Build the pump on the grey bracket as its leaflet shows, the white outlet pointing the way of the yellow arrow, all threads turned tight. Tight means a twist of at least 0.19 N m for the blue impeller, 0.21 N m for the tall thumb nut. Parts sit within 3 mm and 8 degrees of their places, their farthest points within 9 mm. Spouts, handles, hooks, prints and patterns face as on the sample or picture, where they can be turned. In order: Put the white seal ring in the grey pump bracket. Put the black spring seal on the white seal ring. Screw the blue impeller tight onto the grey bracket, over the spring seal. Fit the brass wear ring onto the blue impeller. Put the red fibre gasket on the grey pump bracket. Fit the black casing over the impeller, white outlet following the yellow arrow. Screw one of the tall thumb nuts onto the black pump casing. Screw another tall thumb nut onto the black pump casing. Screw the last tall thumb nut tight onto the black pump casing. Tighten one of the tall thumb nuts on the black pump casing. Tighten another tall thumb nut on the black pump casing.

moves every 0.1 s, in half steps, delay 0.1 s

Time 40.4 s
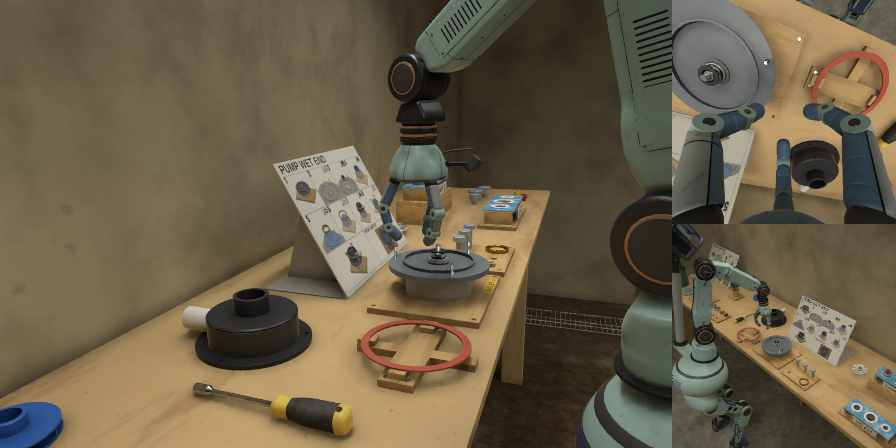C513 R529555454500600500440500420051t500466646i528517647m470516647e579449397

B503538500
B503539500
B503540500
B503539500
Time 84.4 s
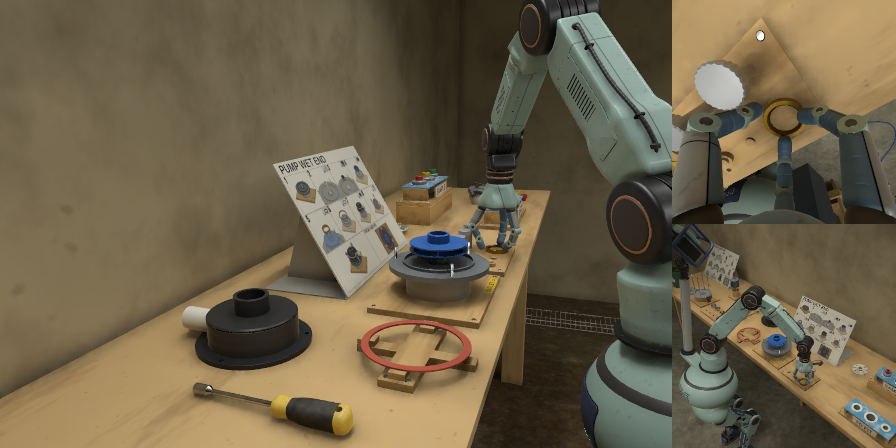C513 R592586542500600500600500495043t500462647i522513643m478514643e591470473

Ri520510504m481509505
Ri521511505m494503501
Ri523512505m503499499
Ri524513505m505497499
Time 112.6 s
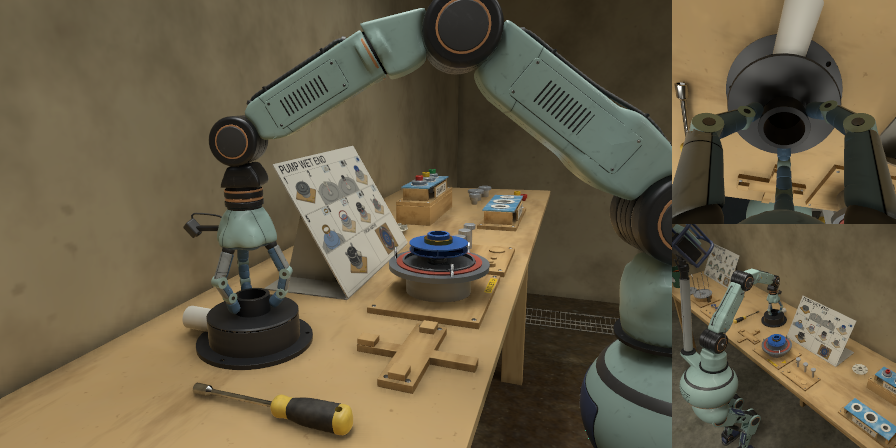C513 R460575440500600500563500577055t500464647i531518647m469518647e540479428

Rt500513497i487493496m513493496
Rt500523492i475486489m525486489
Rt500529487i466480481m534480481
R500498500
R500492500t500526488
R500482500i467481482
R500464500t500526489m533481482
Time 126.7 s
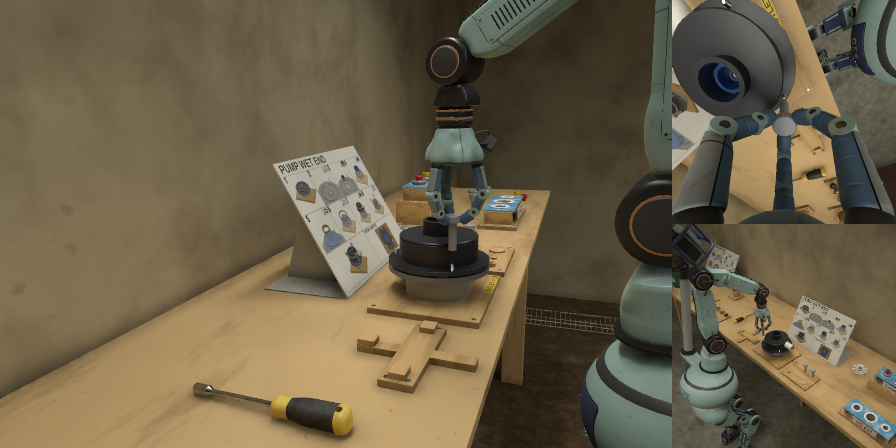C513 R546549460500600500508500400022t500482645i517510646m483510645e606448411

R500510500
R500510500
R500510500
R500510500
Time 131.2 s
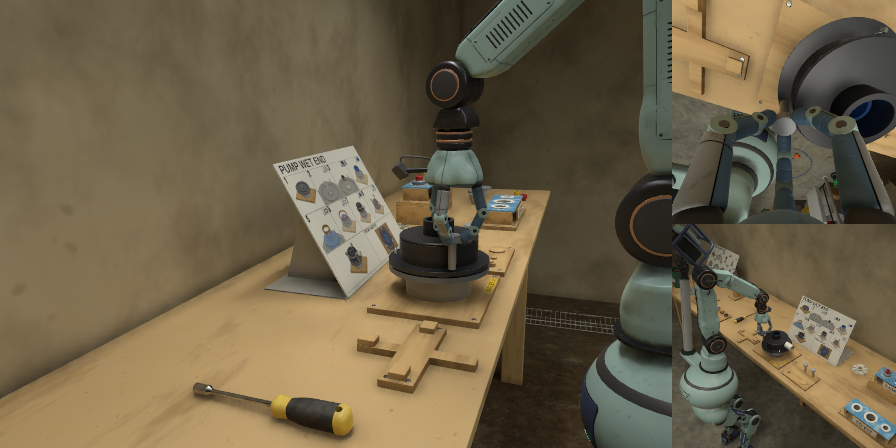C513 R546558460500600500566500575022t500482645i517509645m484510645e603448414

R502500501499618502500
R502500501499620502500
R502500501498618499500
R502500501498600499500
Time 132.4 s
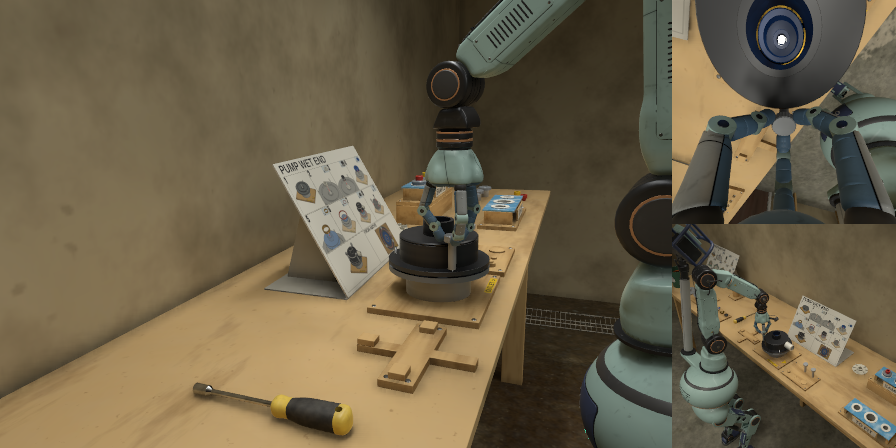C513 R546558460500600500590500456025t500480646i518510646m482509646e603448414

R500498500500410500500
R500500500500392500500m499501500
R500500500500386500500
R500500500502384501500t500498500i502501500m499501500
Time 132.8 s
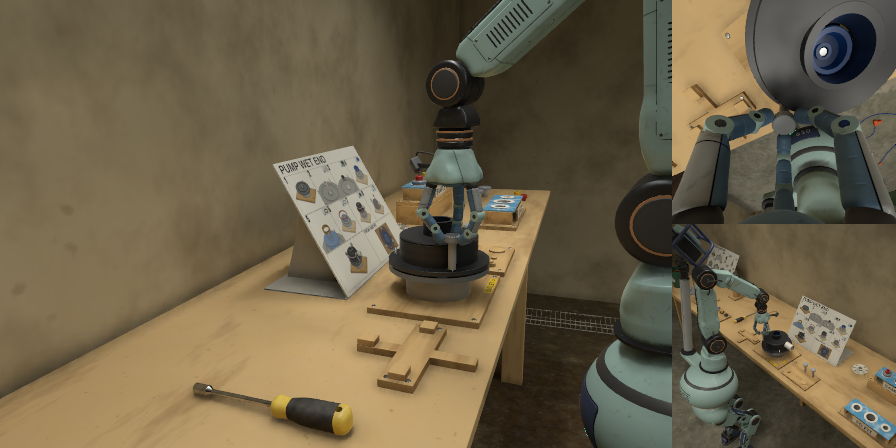C513 R546558459500600499598500521028t500478645i519511646m480511646e603448414

R500500500502386501500
R500500500500388500500t500498501i502501501m499501501
R500500500500386500500m499501501
R500500500500386500500t500499501m499501501
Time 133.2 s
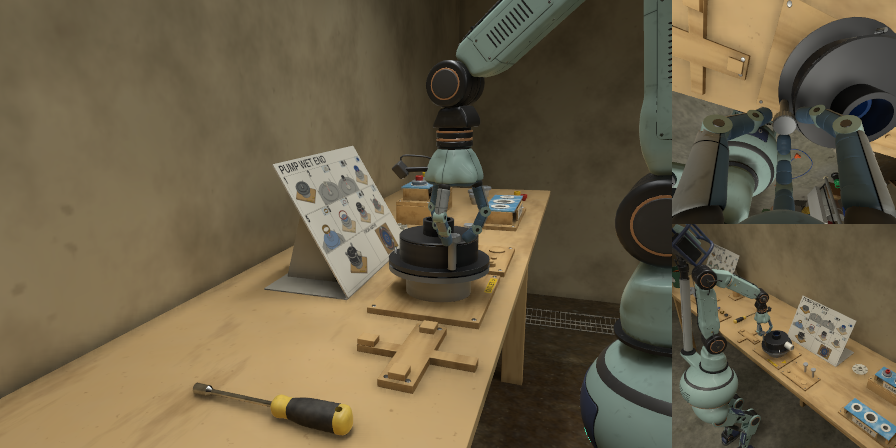C513 R546558459500600500549500587032t500476646i521512646m479512646e603448414

R500500500500386500500
R500500500502388501500t500499500m499500500
R500500500502386501500
R500500500500388500500
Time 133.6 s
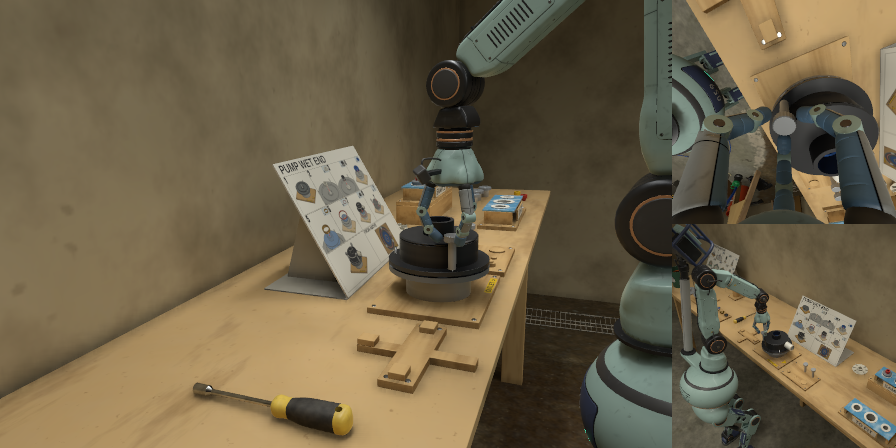C513 R546558459500600500476500597034t500475647i522512647m479513647e603448414

R500500500501386498500
R499500502501386498500
R500500500500388500500
R500500500500388500500
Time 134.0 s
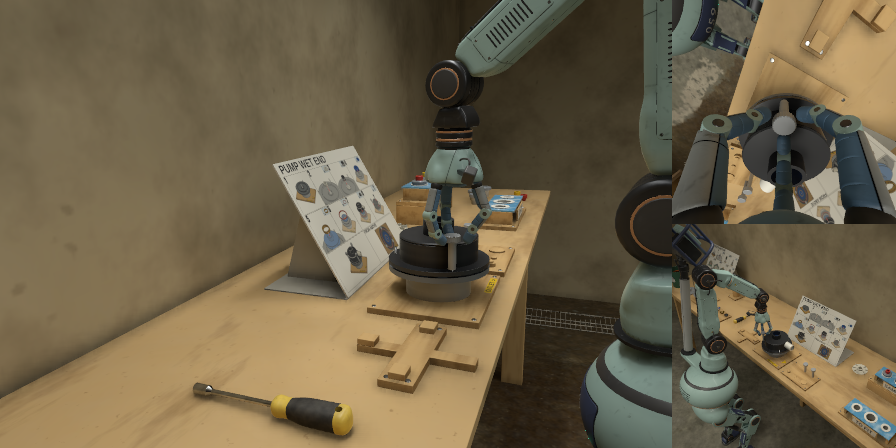C513 R546558460500600500407500536034t500475646i522512647m478512647e603448414

R500500500500388500500
R500500500500386500500
R500500500502388501500
R500500500502386501500
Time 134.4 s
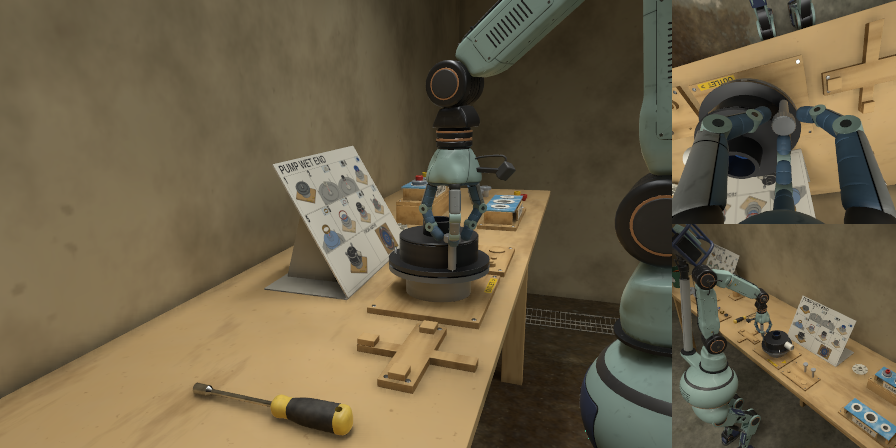C513 R546558460500600500411500455034t500475646i522512647m478512647e603448414

R500500500500386500500
R500500500500384500500
R500500500500394500500
R500500500500436500500
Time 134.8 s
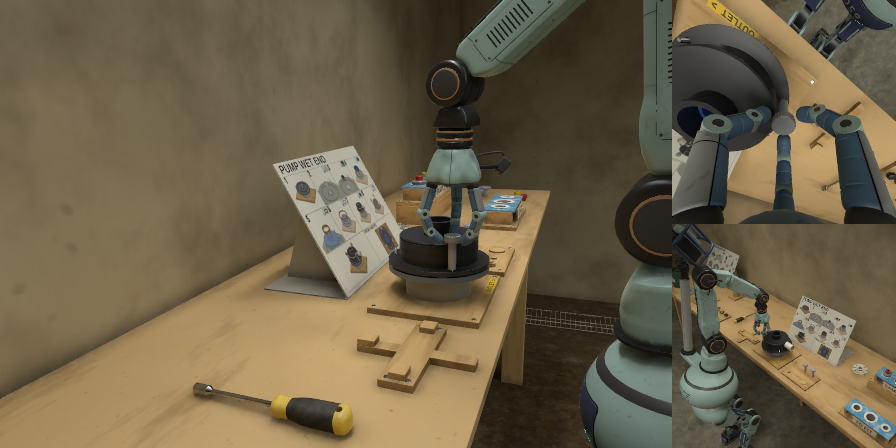C513 R546558460500600500466500406034t500475646i522512647m478512647e603448414

R500500500502478501500
hold
R500500500500500500500
hold
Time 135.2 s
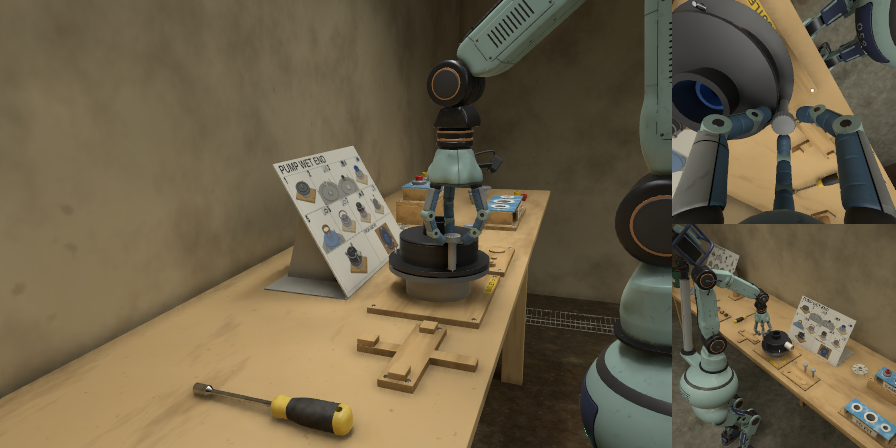C513 R546558459499600500494500400034t500475646i522512647m478512647e603448414

hold
R500500500500504500500t500505500i496498500m504498500
R500500500500506500500
R500500500500506500500t500505500i496498500m504498500
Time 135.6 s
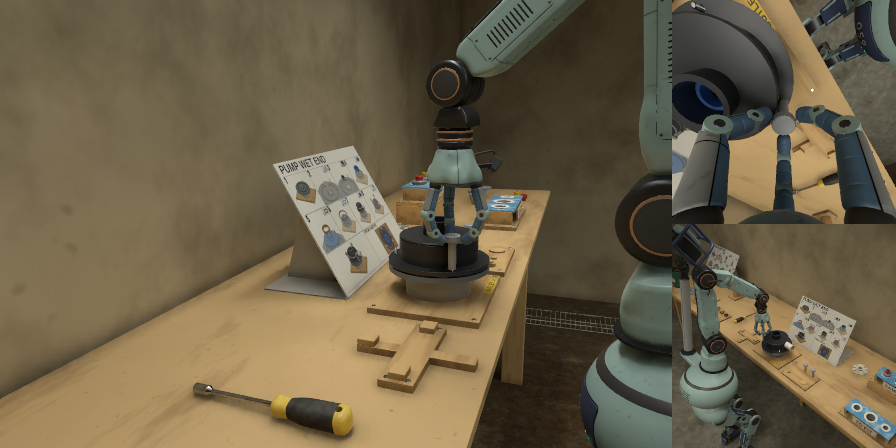C513 R546558460500600500492500400030t500477646i520511647m480512647e603448414

R500500500500514500500t500505500i496497500m504498500
R500500500500552500500t500499500i495497500m504498500
R500500500500590500500t500502499i497499499m503498499
R500500500500608500500t500508496i491496495m508494495
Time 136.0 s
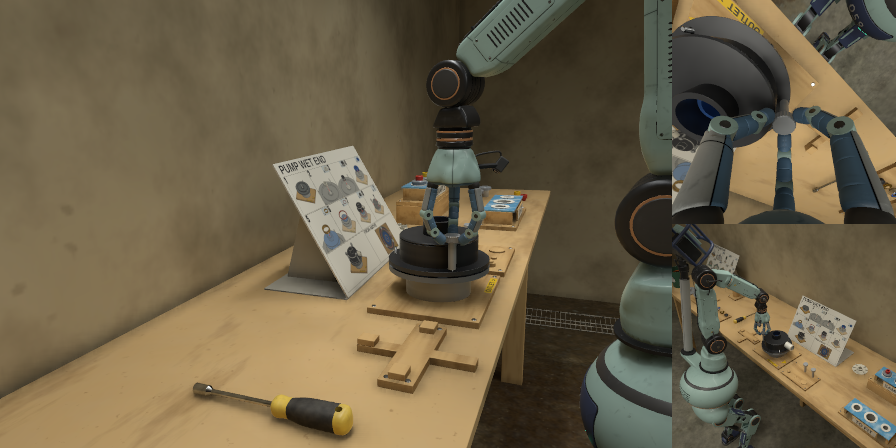C513 R546558460500600500474500403025t500479647i518510647m482511647e603448414

R500500500498614499500t500513495i485493492m514491492
R500500500498614499500t500514494i483492491m516489491
R500500500500614500500
R500498500500614500500
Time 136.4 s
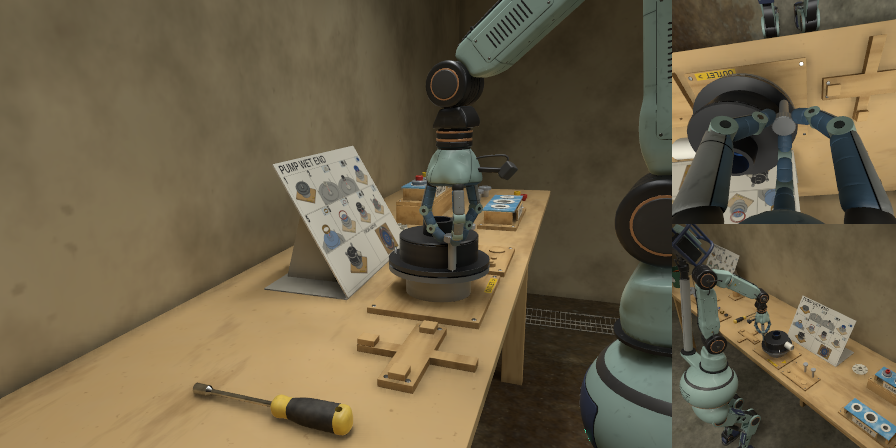C513 R546558460500600500411500454022t500481646i517509646m483511646e603448414

R500498500500614500500i483493491m515488491
R500500500500616500500
R500498500499616502500
R500498500499616502500
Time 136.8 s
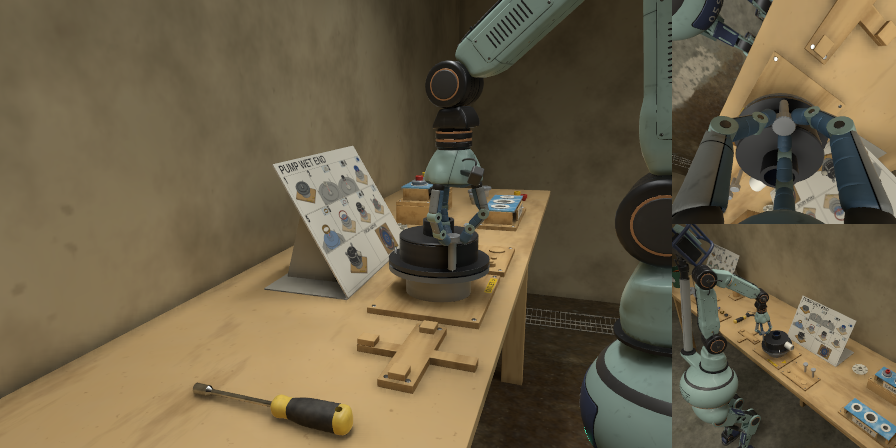C513 R546558459500600500411500545022t500481646i517509646m483511646e603448414

R500498500500616500500
R500498500498614499500
R500498500499612502500
R502498501500612500500
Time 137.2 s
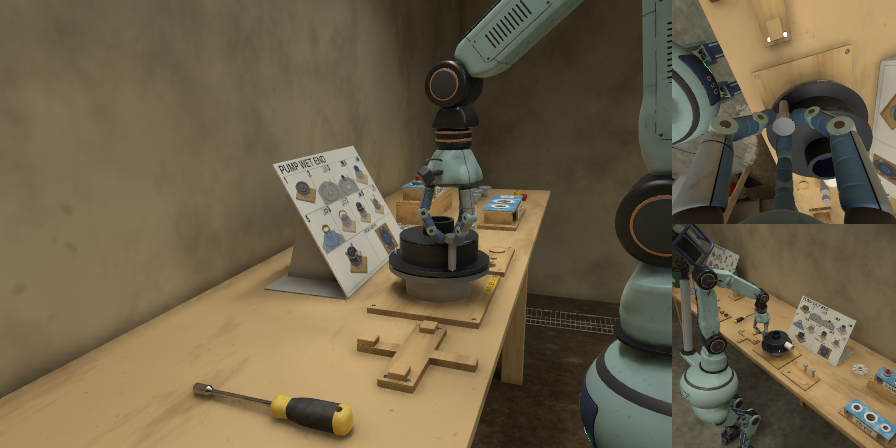C513 R545558460500600500476500597022t500481646i517509646m483511646e603448414

R502498501500616500500
R500498500500612500500
R501498498500614500500i483494492m514487491
R501498498500616500500
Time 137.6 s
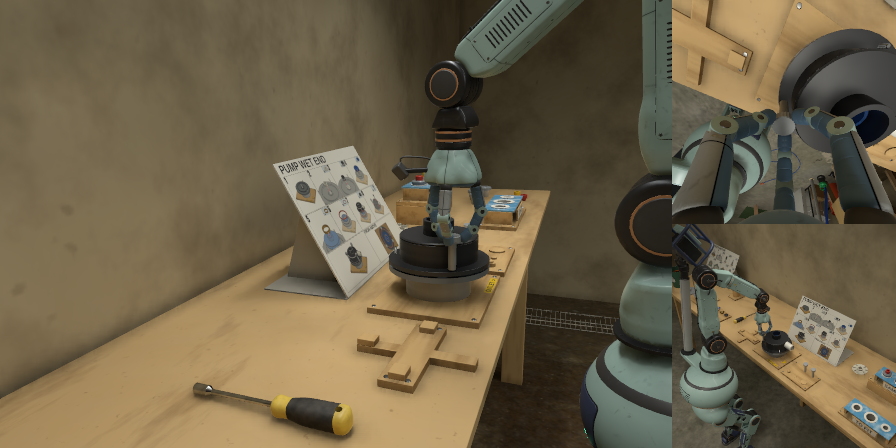C513 R545558460500600500557500582022t500481646i517509646m483511646e603448414

R501498498499614502500
R501498498499614502500
R501498498500614500500
R501498498498614499500
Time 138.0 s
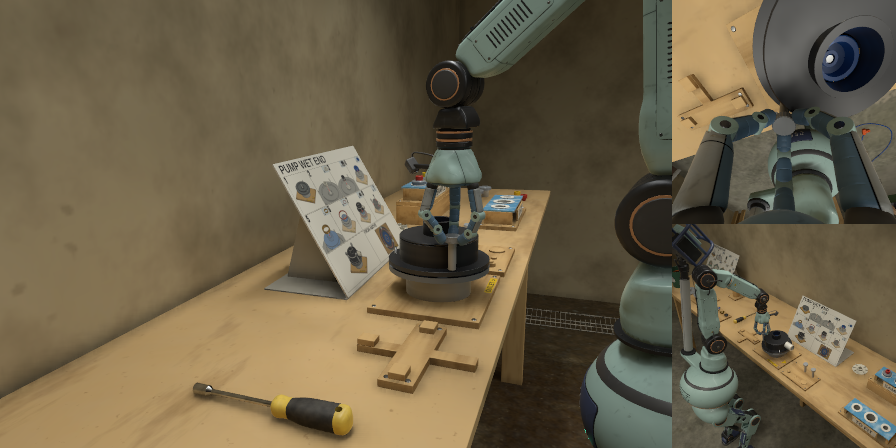C513 R546558460500600500599500511022t500481646i516509646m483510646e603448414

R501498498500606500500
R501498498500568500500
hold
hold
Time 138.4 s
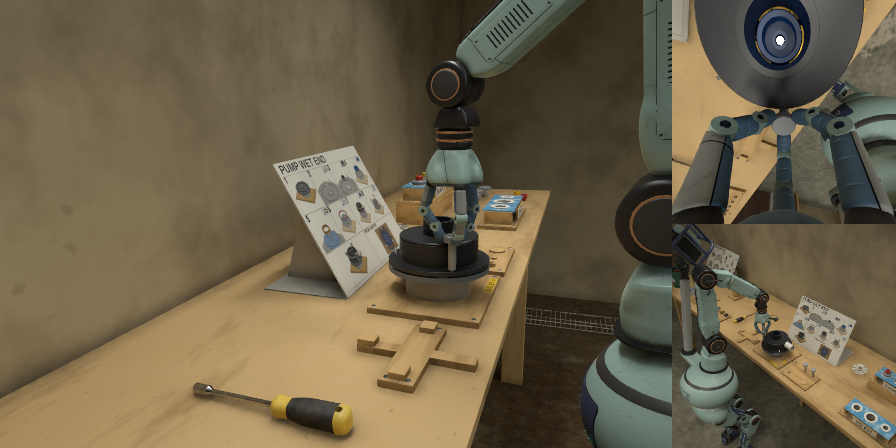C513 R546558460500600500588500452022t500481646i516509646m483510646e603448414

R499498497500500500500
hold
hold
R499498497500496500500t500509496i487495494m511491494
R499498497500494500500t500503499i496498498m504497498
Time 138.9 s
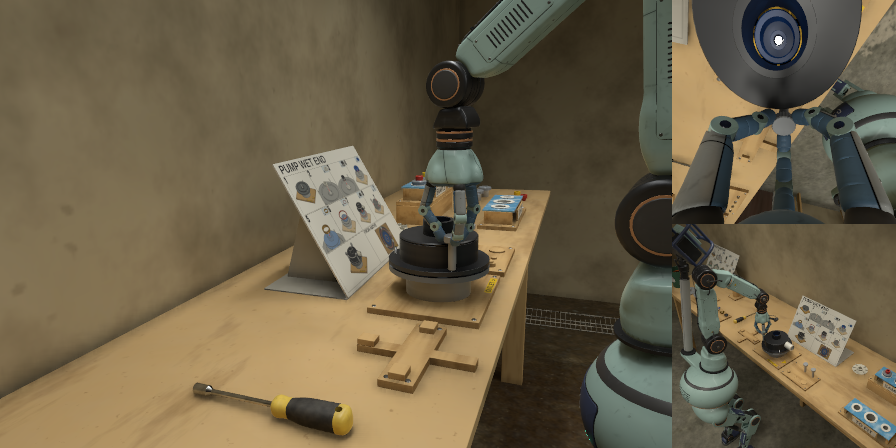C513 R546558460500600500587500451022t500481646i516509646m483510646e603448414

R501500498500492500500t500499500i501500500m499501500
R501500498500484500500t500497500i503502500m497502500
R499500497500448500500t500496500i504502500m496502500
R498500499500408500500
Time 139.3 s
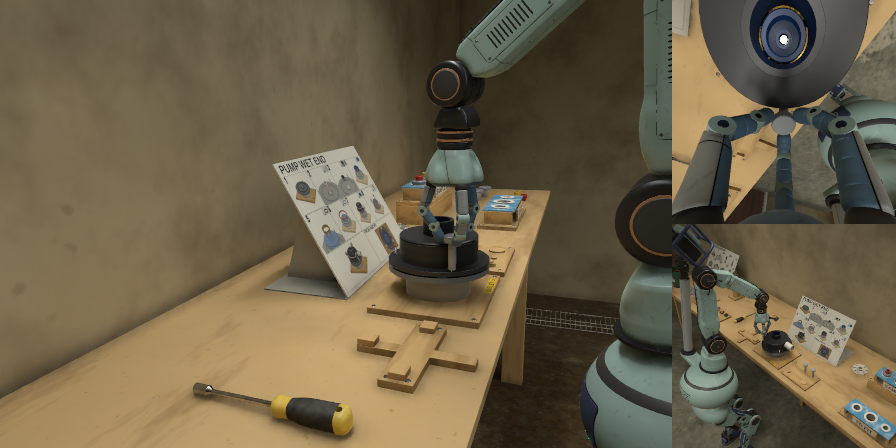C513 R546558459500600500593500462028t500478647i519511647m481511647e603448414

R500500500500390500500i503502500
R500500500500388500500t500499500
R500500500500386500500t500499500i501501500
R500500500500384500500
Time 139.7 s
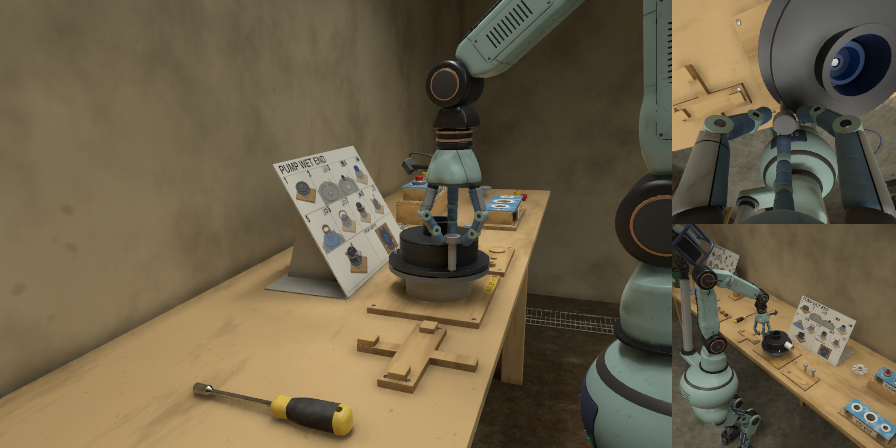C513 R546558459500600500595500531033t500476647i522512647m478512647e603448414

R500500500502384501500
R500500500502388501500
R500500500500386500500
R499500502500386500500
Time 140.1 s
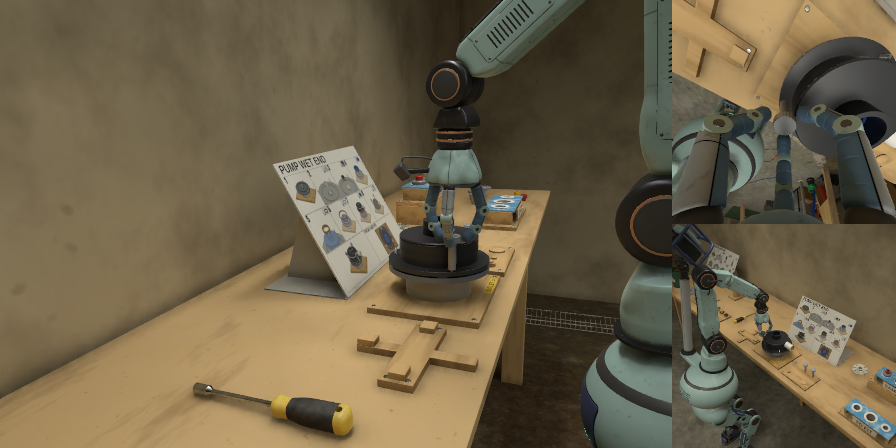C513 R546558459500600500529500596034t500475647i522513647m478512647e603448414

R499500502500386500500
R500500500500388500500
R500500500500386500500
R500500500502386501500
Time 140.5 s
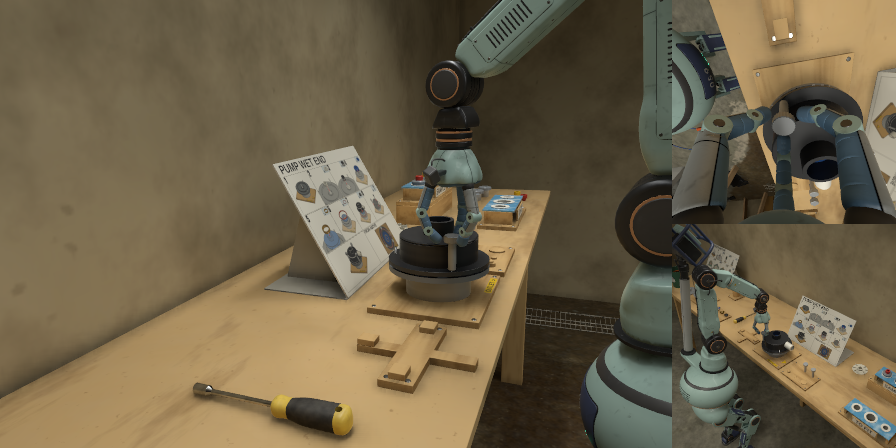C513 R545558459500600500447500585034t500475647i522513647m478512647e603448414

R500500500502386501500
R500500500501386498500
R500500500501384498500
R500500500500384500500
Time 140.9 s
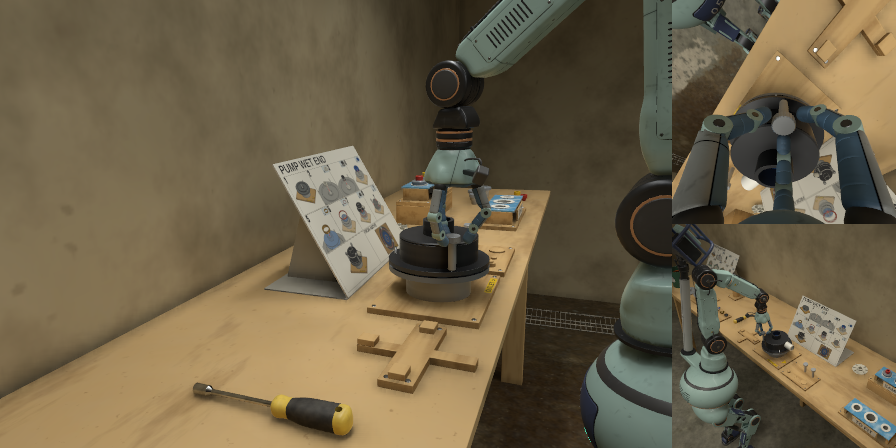C513 R546558460500600500401500517034t500475647i522513647m478512647e603448414

R502500501500386500500
R500500500500386500500
R500500500502386501500
R500500500502386501500
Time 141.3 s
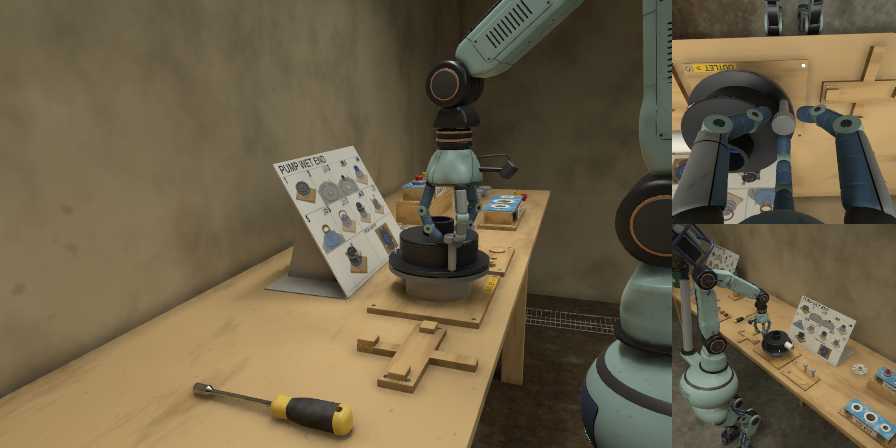C513 R546558460500600500423500436034t500475647i522513647m478512647e603448414

R500500500500386500500
R500500500500394500500
R500500500500434500500
hold
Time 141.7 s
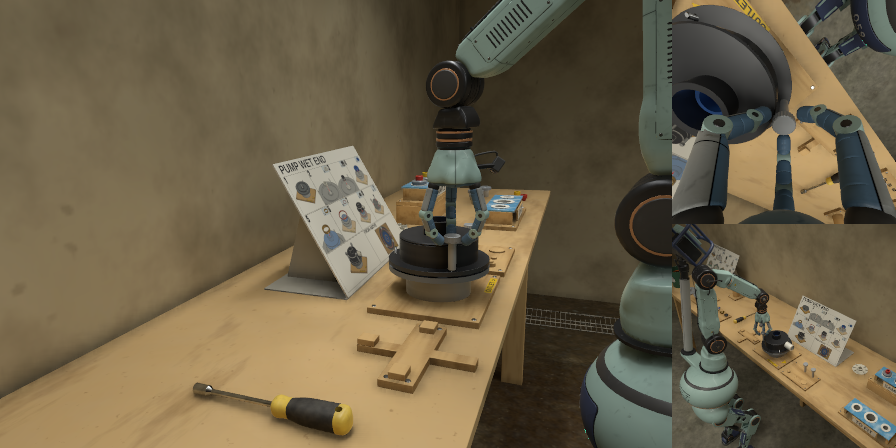C513 R546558460500600500490500400034t500475647i522513647m478512647e603448414

hold
hold
R500500500502502501500t500505500i495497500m505498500
R500500500500506500500
R500500500500508500500t500505500i495497500m505498500
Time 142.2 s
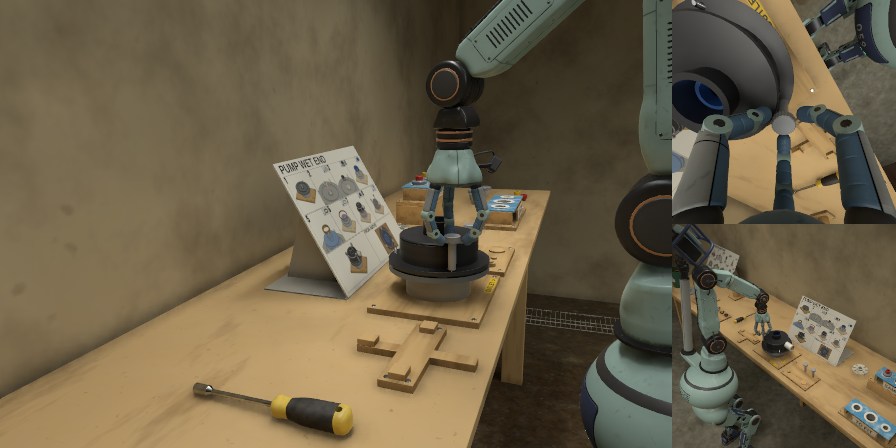C513 R546558460500600500494500400033t500476647i521512647m479512647e603448414

R500500500500514500500t500501500i495497500m505497500
R500500500500550500500t500502499i498499499m502499499
R500500500500592500500t500507497i492496496m507495496
R500500500500612500500t500512495i486493493m512491493
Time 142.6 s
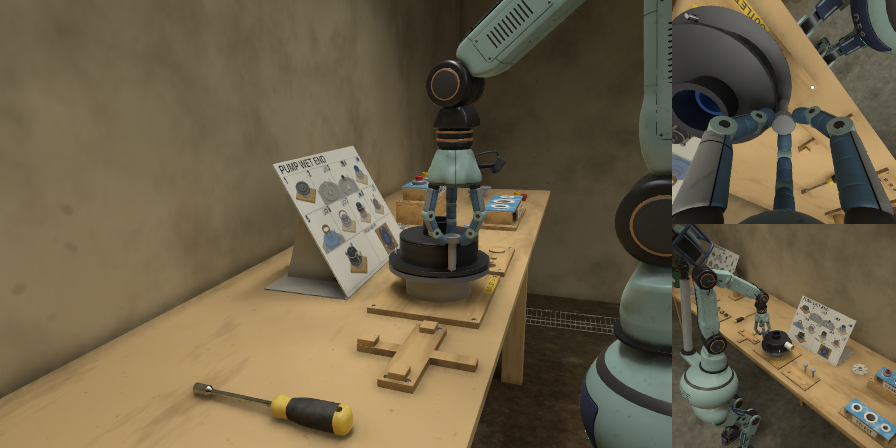C513 R546558459500600500476500403025t500479647i518509647m483511647e603448414

R500500500498614499500t500514494i483492491m515489491
R500500500498616499500t500513494
R500498500500614500500
R500498500500612500500
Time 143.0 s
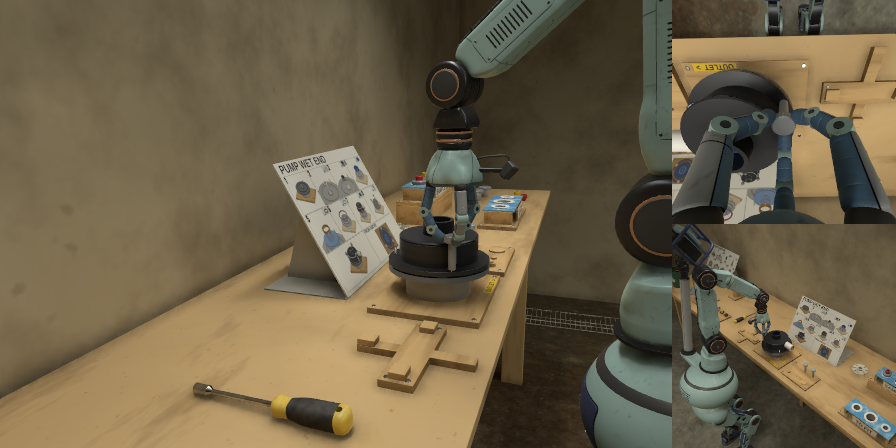C513 R546558460500600500411500454022t500481646i516509646m484510646e603448414

R500498500500612500500m515489491
R500498500500612500500
R500498500499616502500
R500498500499616502500
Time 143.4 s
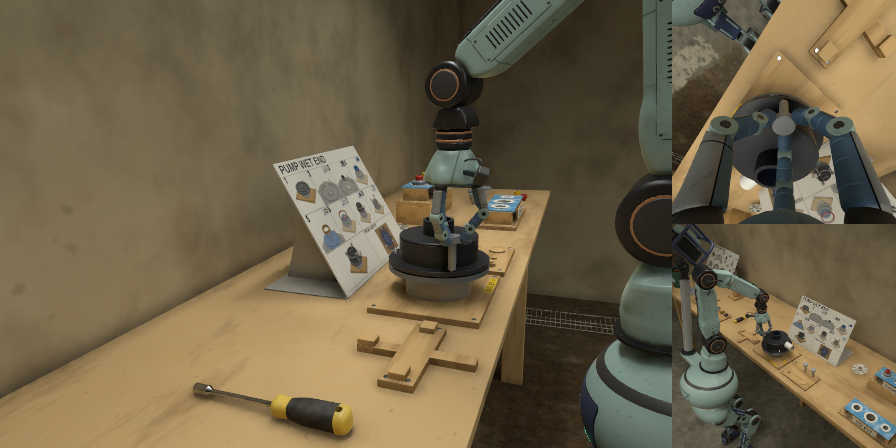C513 R546558460500600500406500535022t500481646i516509646m484510646e603448414

R500498500500614500500
R500498500498612499500
R500498500500612500500
R501498498500614500500
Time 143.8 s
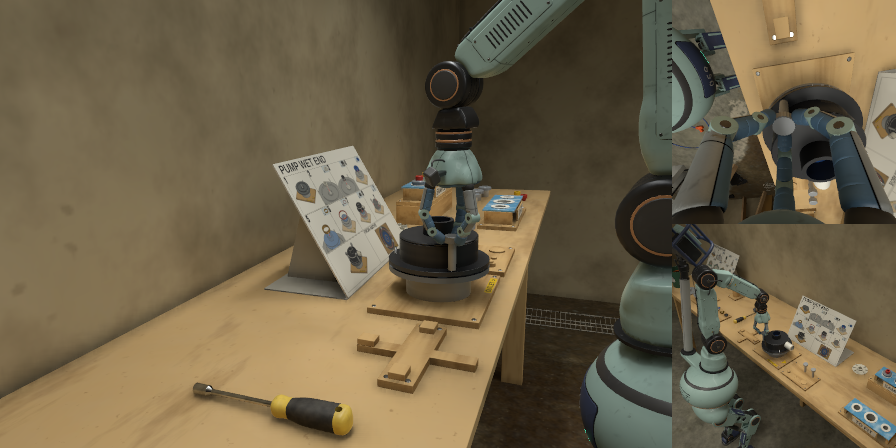C513 R546558460500600500465500594022t500481646i516509646m484510646e603448414

R501498498499616502500
R500498500499616502500
R501498498500614500500
R501498498500614500500
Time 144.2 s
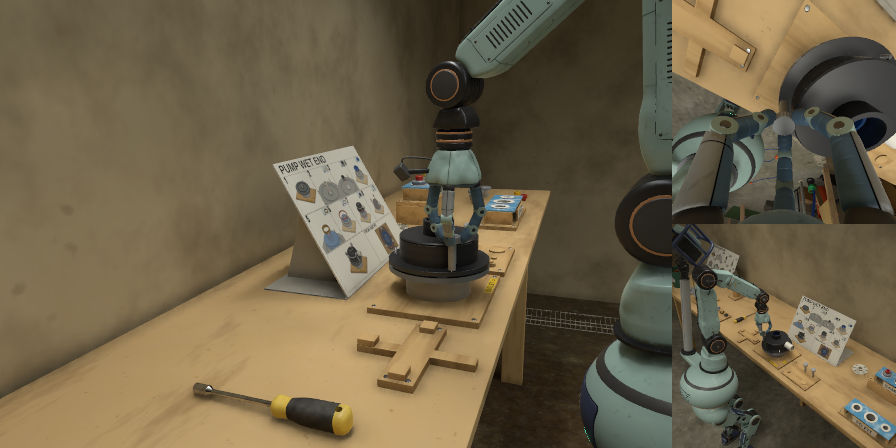C513 R546558460500600500548500588021t500481646i516509646m484510646e603448414

R501498498500614500500m514488491
R501498498500616500500
R500498500498616499500
R500498500498614499500
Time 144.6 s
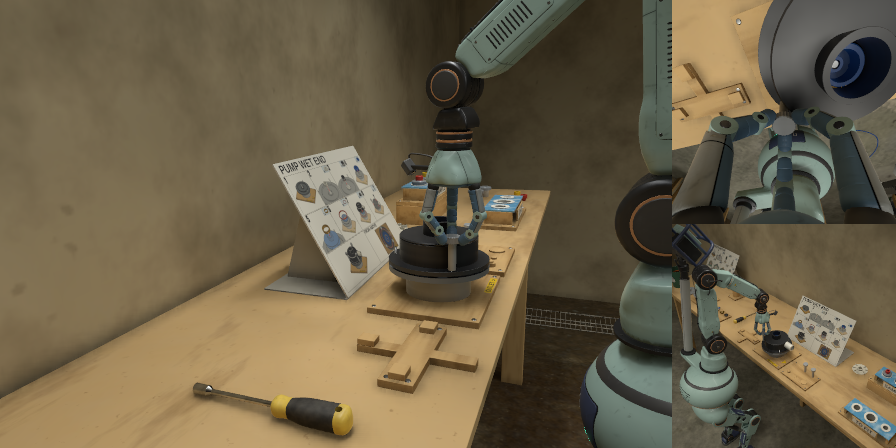C513 R546558460500600500598500522021t500481646i516509646m484510646e603448414

R501498498500606500500
R501498498502566501500
R500498500500524500500
Rt500510496i486494493m511490493
